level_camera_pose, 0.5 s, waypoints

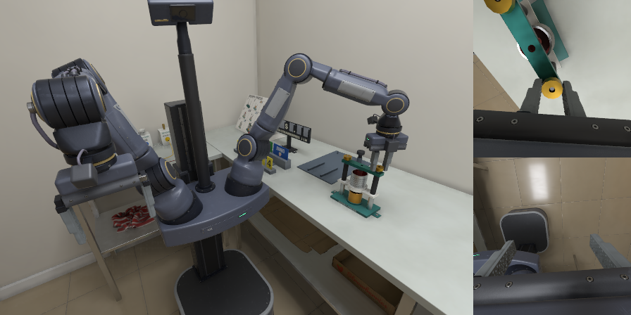R -240 274 322, 0 100 0, -86 0 -51, 110. L 470 395 679, 0 100 0, 100 0 -4, 29. Base. Camera 588, -3 43 90, 100 6 0
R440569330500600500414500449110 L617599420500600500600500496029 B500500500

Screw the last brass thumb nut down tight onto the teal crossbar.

L617599420500600500537500407024
